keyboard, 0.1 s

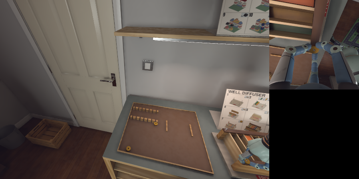R 540 585 207, -1 100 0, -50 -1 -87, 20, tips 0 -17 146, 17 4 146, -16 12 146. Base. Camera 1574, 0 60 80, 100 0 0

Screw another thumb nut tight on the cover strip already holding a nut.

> q5 x13 thumb 0 -5 2 index 8 -1 2 middle -6 6 3
